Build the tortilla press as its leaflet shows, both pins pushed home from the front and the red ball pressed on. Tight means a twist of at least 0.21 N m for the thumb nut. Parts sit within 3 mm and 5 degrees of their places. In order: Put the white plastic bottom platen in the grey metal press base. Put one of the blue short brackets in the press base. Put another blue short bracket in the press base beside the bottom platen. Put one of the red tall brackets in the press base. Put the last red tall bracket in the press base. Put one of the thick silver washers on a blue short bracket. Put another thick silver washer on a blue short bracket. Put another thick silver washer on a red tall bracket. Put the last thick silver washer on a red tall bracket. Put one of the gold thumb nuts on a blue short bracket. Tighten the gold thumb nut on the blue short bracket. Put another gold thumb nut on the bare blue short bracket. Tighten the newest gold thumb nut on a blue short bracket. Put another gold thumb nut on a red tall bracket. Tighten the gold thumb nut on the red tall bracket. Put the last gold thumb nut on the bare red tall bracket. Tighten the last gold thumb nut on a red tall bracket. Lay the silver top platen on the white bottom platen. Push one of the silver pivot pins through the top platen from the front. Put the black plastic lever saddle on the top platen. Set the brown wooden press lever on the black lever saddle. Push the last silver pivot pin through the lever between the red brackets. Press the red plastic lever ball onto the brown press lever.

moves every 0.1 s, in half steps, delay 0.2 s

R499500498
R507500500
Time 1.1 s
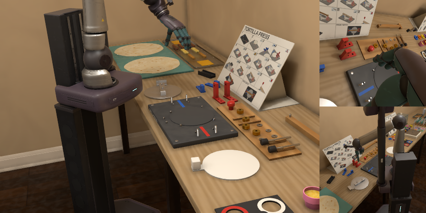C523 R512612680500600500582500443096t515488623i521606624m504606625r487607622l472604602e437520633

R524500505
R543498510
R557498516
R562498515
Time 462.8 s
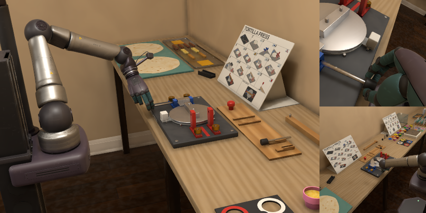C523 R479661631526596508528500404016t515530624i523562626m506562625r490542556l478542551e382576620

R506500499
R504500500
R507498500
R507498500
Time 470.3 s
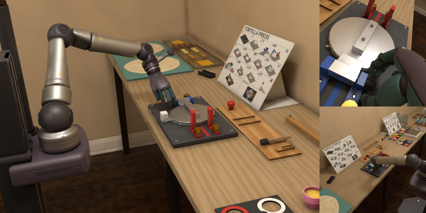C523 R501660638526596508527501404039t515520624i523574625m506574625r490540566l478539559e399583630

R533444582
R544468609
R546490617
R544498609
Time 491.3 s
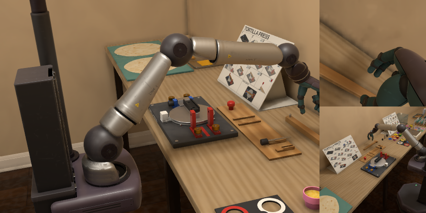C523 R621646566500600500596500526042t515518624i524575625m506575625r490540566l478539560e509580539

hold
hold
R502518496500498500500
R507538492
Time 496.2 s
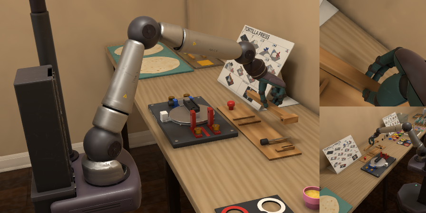C523 R591646584500600500596500527019t515529624i524563625m506563625r490543556l478542551e486567546

B499501500
B493505500
B481512500
B466520500
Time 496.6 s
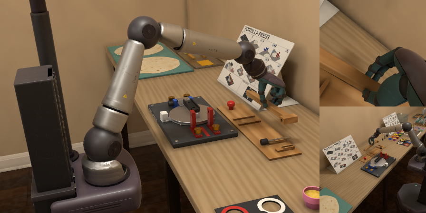C523 R591646584500600500596500527019t515529624i524563625m506563625r490543556l478542551e486567546

B455527500
B450531500
B451531500
Rt503517495 B456527500
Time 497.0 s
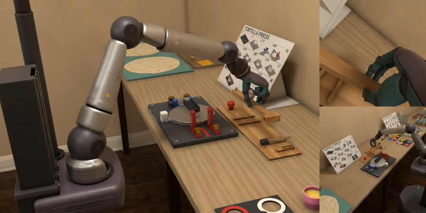C523 R574646589500600500596500527019t515529624i524563625m506563625r490543556l478542551e472566549

B465521500
B478513500
hold
hold
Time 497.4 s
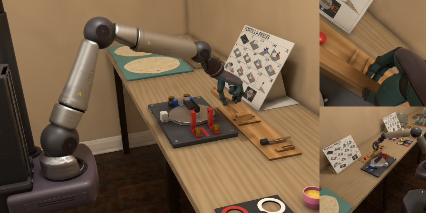C523 R555646595500600500596500527019t516529624i524563625m506563625r490543556l478542551e452567556

hold
hold
hold
hold
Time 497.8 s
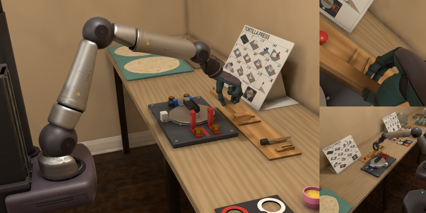C523 R555646594500600500596500527019t516529624i524563625m506563625r490543556l478542551e450567556

hold
hold
R494482501
R483468507
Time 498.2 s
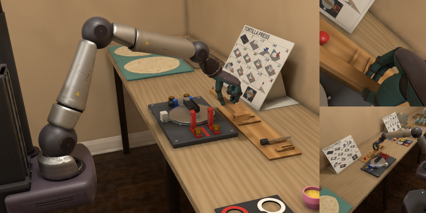C523 R555646595500600500596500527019t516529624i524563625m506563625r490543556l478542551e449567556

R458460524
R432464539
R407472555
R393474563
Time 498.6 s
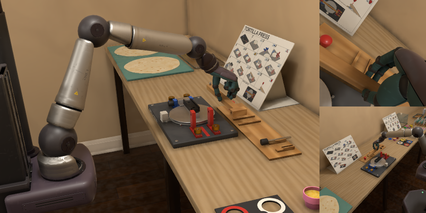C523 R551642597500600500596500527019t516529624i524563625m506563625r490543556l478542551e447565556

R390478565
R393480563
R408490553
R427500542
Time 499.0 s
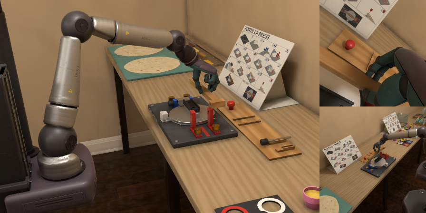C523 R531637610500600500596500527019t516529624i524563625m506563625r490543556l478542551e431561556

R454516524501500502500
R479526512
R494522501
hold
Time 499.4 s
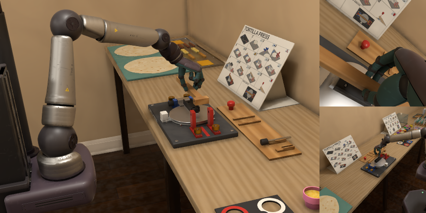C523 R521638616500600500596500527019t516529624i524563625m506563625r490543556l478542551e426560556

Rt501517495i498490497
R498498497
hold
hold
